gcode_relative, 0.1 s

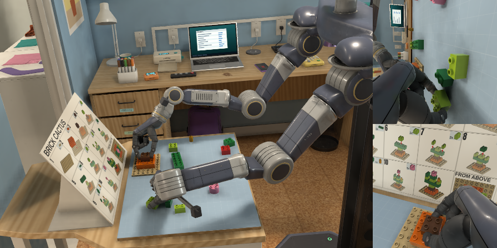R 688 -8 886, 1 57 -82, 100 0 1, 15, tips 16 25 124, 15 66 125, 6 45 63, -10 43 56, -22 42 51. L 645 229 866, 60 -28 -75, 43 90 0, 16, tips 15 -24 124, 15 -65 125, 7 -44 63, -10 -42 56, -22 -41 51. Base. Camera 518 1197 1606, 1 -89 -45, -100 3 -8

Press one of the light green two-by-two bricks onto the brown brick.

T1 G91 G1 X0.0 Y0.0 Z0.0 A0.0 B0.0 C0.0 S15.5
T1 M100 (thumb) 0.1 -1.2 0.0
T1 M100 (index) 0.1 2.2 0.0
T2 G91 G1 X1.9 Y-14.7 Z6.8 A0.4 B-0.2 C1.4 S1.1
